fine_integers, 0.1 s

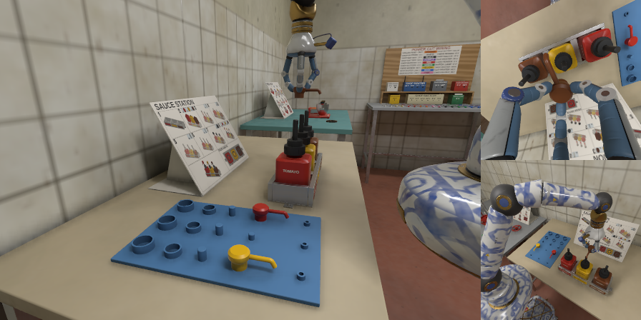R 462 -306 298, -1 1 -100, 77 64 0, 31, tips 0 -24 146, 20 13 146, -20 12 146. Base. Camera 346 524 314, 34 -90 -29, -94 -35 -2
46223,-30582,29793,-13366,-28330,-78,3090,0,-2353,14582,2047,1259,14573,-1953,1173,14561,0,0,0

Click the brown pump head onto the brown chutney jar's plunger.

45854,-36382,30369,-13456,-28347,11,1591,0,293,13208,-1115,-658,12485,1137,-645,12467,-12,-1,0
